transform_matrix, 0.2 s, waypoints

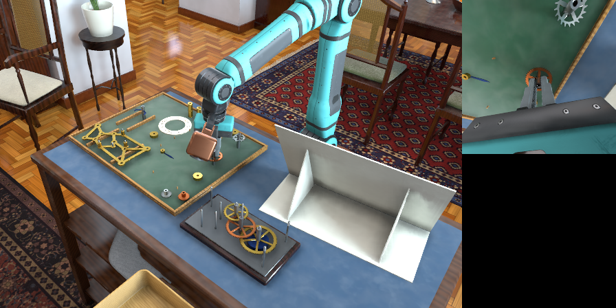R 611 -128 61, 0 0 -100, -46 89 0, 11. Base. Camera 1415 454 820, -66 -43 -61, -56 83 3
matrix: -0.888 -0.459 -0.001 0.611 -0.459 0.888 0.000 -0.128 0.001 0.000 -1.000 0.061; gripper: 0.011
base: 0.000 0.000 0.000

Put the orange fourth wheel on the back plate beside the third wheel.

matrix: -0.889 -0.459 -0.001 0.611 -0.459 0.889 0.000 -0.128 0.000 0.000 -1.000 0.082; gripper: 0.000
